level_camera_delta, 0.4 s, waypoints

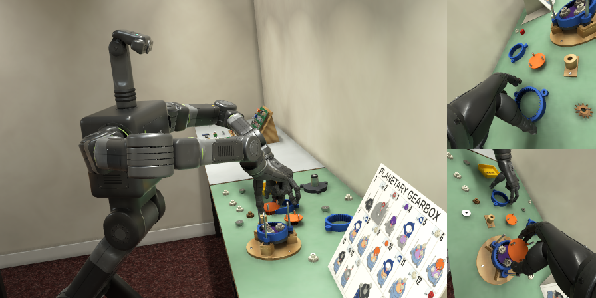R 71 495 1257, -2 100 1, 68 0 73, 54, tips 14 12 125, 23 81 126, 6 81 125, -10 41 61, -22 40 55. L 127 585 1534, 0 100 0, -76 0 65, 96, tips 15 13 123, 24 -106 124, 6 -106 125, -10 -40 66, -22 -39 60. Base. Camera 628, -3 24 97, 99 12 0

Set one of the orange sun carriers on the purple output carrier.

R499526500500502500486t501505500i500497500m500498500r500500500l500500500 L500500500t500500500i500500500m500500500r500500499l501500500 B500500500
